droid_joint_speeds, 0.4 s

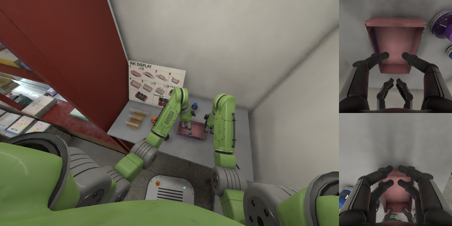R joints -1 -27 77 64 118 150 -52, 453 -190 79, 0 0 -100, -99 15 0, 8, tips 18 -12 147, 18 12 147, -18 12 147, -18 -12 147. L joints -25 0 49 66 147 139 -29, 469 -74 79, -5 -34 -94, 99 -15 0, 26, tips 19 21 147, 18 -21 147, -18 -76 146, -18 76 146. Torso joints 684. Base. Camera 104 9 720, 56 8 -82, 13 -99 0

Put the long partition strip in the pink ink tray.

[0.00, 0.00, 0.00, 0.00, 0.00, 0.00, 0.00, 0.93, 0.000, 0.000, 0.000, 0.000, 0.000, 0.000, 0.000, 0.000, 0.000, 0.000, 0.000, 0.000, 0.44, -0.19, 0.46, -0.26, -0.51, 0.43, -0.84, 0.79, 0.000, 0.000, 0.000, 0.000, 0.000, 0.000, 0.000, 0.036, 0.002, 0.000, -0.035, 0.003, 0.000, 0.000, 0.000, 0.000]
